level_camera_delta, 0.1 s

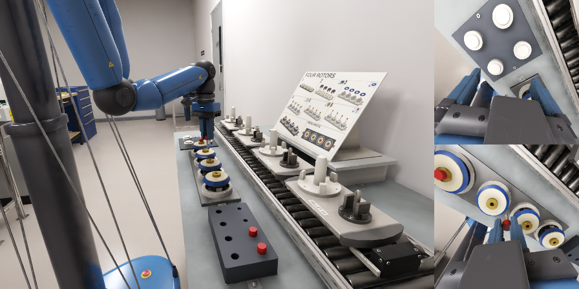R -42 231 810, 0 100 -1, 84 -1 -55, 16. L -110 232 1115, 0 100 0, 84 0 -55, 94. Base. Camera 322, -1 31 95, 100 3 0

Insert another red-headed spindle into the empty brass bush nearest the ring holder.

R493504530501500500484 B500500500
